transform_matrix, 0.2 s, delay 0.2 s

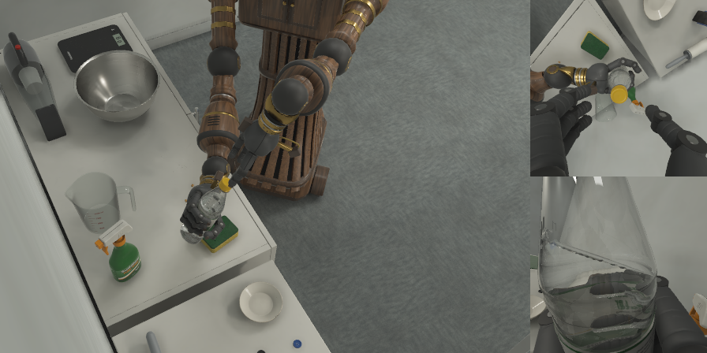R 897 -35 208, 96 10 27, -1 -92 39, 0, tips 0 -30 142, 23 -16 122, 0 -16 122, -23 -16 122. L 795 35 353, 28 -38 -88, 96 7 28, 72, tips 0 46 145, 23 -44 147, 0 -44 147, -23 -44 147. Camera 1575 247 1473, -57 -11 -82, -26 96 6
right matrix: -0.288 -0.009 0.958 0.897 0.376 -0.921 0.104 -0.035 0.881 0.390 0.268 0.208; gripper: 0.000; thumb: 0.000 -0.030 0.142; index: 0.023 -0.016 0.122; middle: 0.000 -0.016 0.122; ring: -0.023 -0.016 0.122
left matrix: 0.043 0.959 0.281 0.795 0.923 0.069 -0.378 0.035 -0.382 0.276 -0.882 0.353; gripper: 0.072; thumb: 0.000 0.046 0.145; index: 0.023 -0.044 0.147; middle: 0.000 -0.044 0.147; ring: -0.023 -0.044 0.147

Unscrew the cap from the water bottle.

right matrix: -0.283 -0.007 0.959 0.897 0.376 -0.921 0.104 -0.035 0.882 0.390 0.263 0.209; thumb: 0.000 -0.024 0.141; index: 0.023 -0.023 0.113; middle: 0.000 -0.024 0.113; ring: -0.023 -0.024 0.113
left matrix: 0.041 0.960 0.276 0.798 0.926 0.068 -0.372 0.029 -0.376 0.271 -0.886 0.345; gripper: 0.063; thumb: 0.000 0.042 0.145; index: 0.023 -0.039 0.147; middle: 0.000 -0.039 0.147; ring: -0.023 -0.039 0.147
